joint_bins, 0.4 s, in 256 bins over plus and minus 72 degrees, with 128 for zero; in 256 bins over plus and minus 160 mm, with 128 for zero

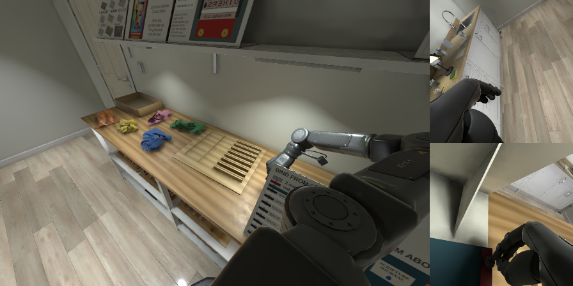R joints 78 114 -106 97 132 -70 -109, 156 -528 80, 0 0 -100, 27 96 0, 0, tips 14 51 120, 23 56 123, 6 57 124, -10 43 56, -22 41 51. L joints 96 94 -57 141 84 -105 70, 275 381 344, 0 0 -100, -87 -50 0, 96, tips 15 12 123, 21 -106 124, 4 -106 125, -13 -107 122, -28 -104 102. Torso joints 374. Base. Head -43 39. Camera 51 -60 618, 57 -53 -62, -68 -73 0

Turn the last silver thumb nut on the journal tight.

128 128 128 128 128 128 128 76 127 106 133 129 141 130 129 140 130 128 126 133 128 127 132 128 128 128 128 128 128 128 255 128 128 128 128 128 128 128 128 128 128 128 128 128 128 128 128 128 128 128 128 128
